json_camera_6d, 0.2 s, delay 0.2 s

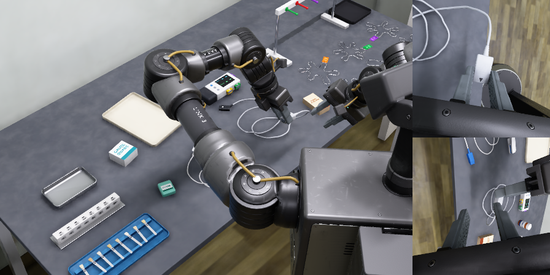R 307 -54 1552, -50 37 78, -72 -69 -13, 38. L 221 -57 1650, 46 62 63, 56 35 -75, 24. Camera 1262, -1 -72 -70
{"right": {"position": [0.307, -0.054, 1.552], "rotation": [-0.490, 0.624, -0.608, -0.717, -0.686, -0.126], "gripper": 0.038}, "left": {"position": [0.221, -0.057, 1.650], "rotation": [0.690, -0.699, 0.190, 0.561, 0.350, -0.750], "gripper": 0.024}}

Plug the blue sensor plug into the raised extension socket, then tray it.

{"right": {"position": [0.285, -0.054, 1.585], "rotation": [-0.600, 0.398, -0.694, -0.306, -0.916, -0.261], "gripper": 0.039}, "left": {"position": [0.202, -0.057, 1.628], "rotation": [0.732, -0.661, 0.163, 0.370, 0.185, -0.911], "gripper": 0.000}}
